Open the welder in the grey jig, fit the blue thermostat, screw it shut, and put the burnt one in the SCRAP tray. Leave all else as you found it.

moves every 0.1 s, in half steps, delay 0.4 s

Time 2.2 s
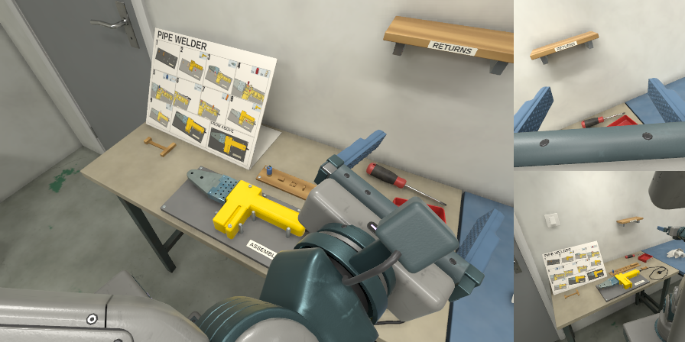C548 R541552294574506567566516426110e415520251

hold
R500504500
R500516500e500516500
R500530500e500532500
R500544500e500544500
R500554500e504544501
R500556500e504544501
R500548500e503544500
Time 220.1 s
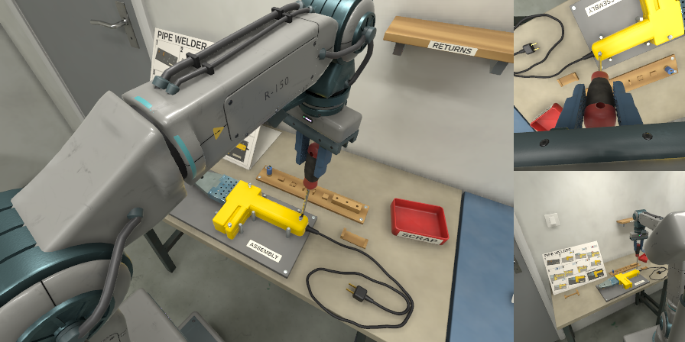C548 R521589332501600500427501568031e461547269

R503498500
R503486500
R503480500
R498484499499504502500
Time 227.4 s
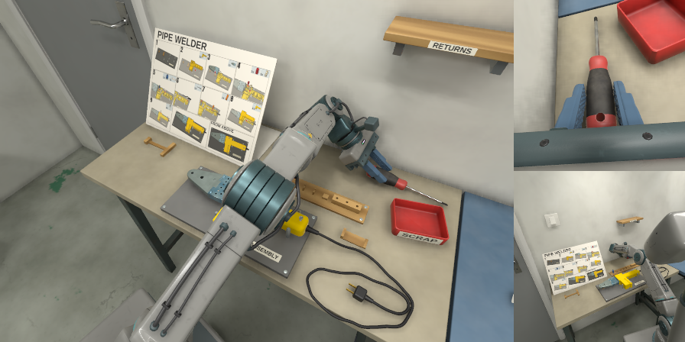C548 R581639369571559462445512417032e498589316

R500508503500500503515
R500502503
R500498503
R498492499
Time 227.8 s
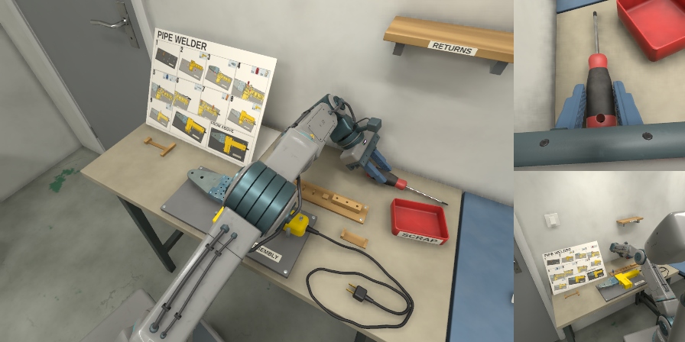C548 R581639369570561463445513418032e499589315

hold
hold
hold
hold
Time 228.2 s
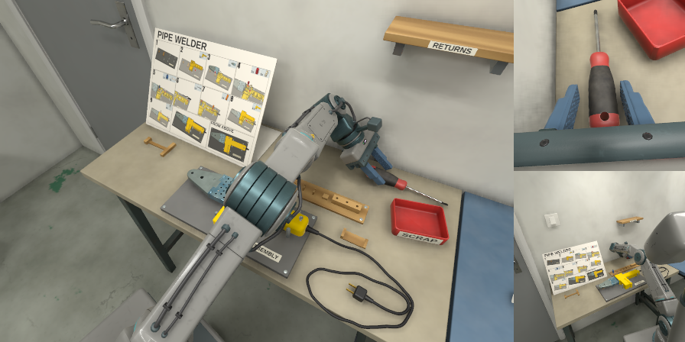C548 R581639370569562463445512418047e499589316

R495476503e501496496
R488454505
R481442497
R476448488
R471462466
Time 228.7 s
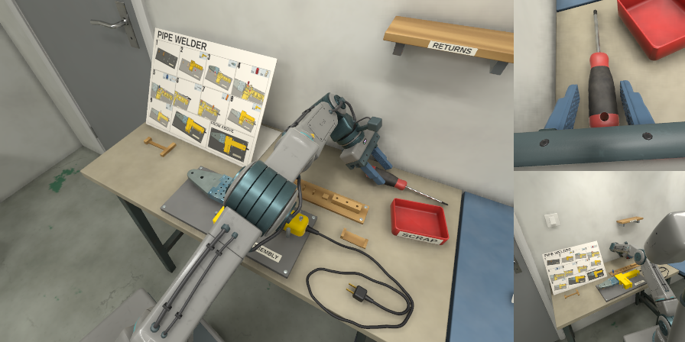C548 R581639370569562463445512418047e499589315

R465476448
R463484435
R463488438
R470490449
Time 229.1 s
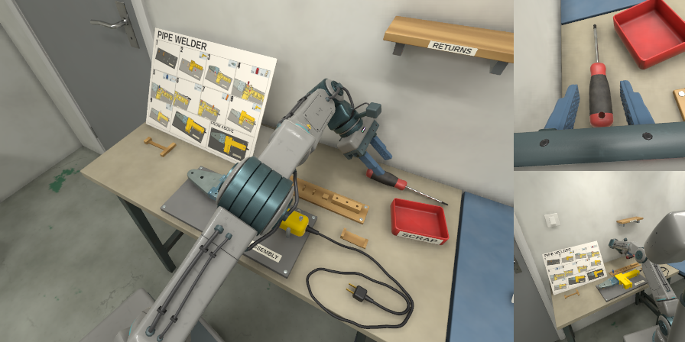C548 R577628369569562463445513418047e497585313

R478494464
R490496481
hold
hold
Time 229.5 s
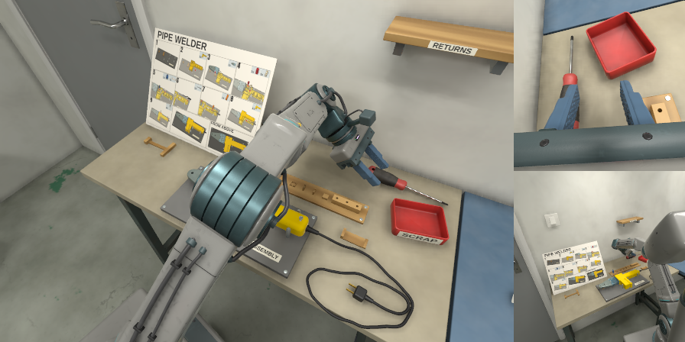C548 R570625356569562463445513418047e492571302

hold
R496498502499498502500
R488494505497494503500
R475488511496488502500
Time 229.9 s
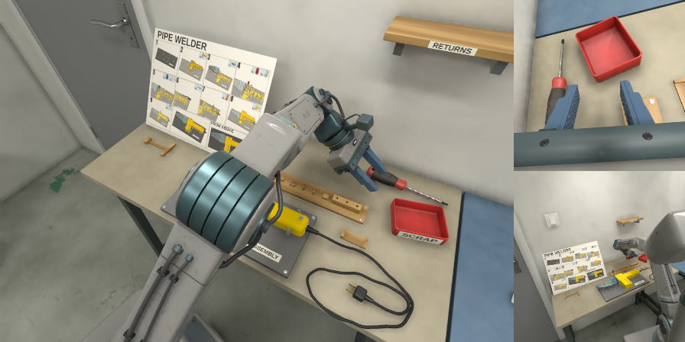C548 R568625353569562463445513418047e489567298

R462484515495482503500e467478493
R448478519491476505500e452470492
R436472520489470507500e442466488
R426470519488466508500e436460480
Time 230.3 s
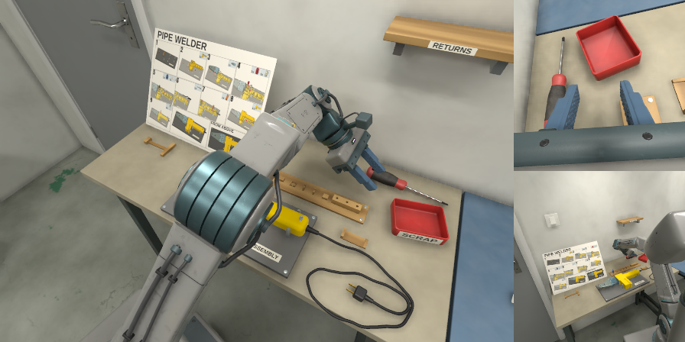C548 R565624354570563465448510415047e488566298

R416468513485462508500e427458473
R407468508484458510500e421456463
R402468502485456511500e416456451
R399470494485456511500e415458440
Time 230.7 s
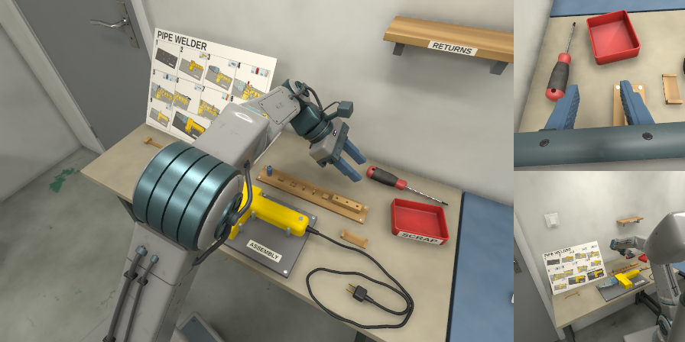C548 R553619358573564475465502406047e477559295

R396474484488454511500e418464426
R397478477488452511500e424468413
R399482468491452511500e430474403
R402490465494452513500
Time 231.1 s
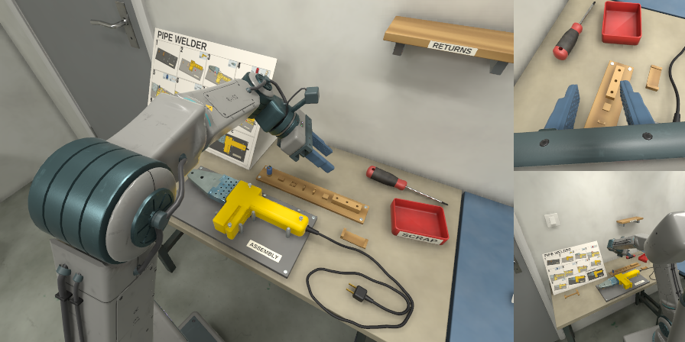C548 R533612359574567490496490401047e460550285

R407498459497452513500
R414502457500452513500e464498387
R418508458501452511500e480506387
R424514460503454513500e494512391
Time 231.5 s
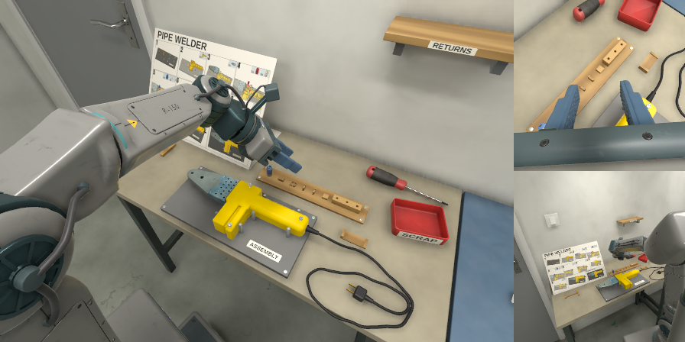C548 R515609354570571508526485405047e448545272

R431516461505458512500e499516398
R437518463507462511500e508520406
R444520467507466511500
R452520473506468508500
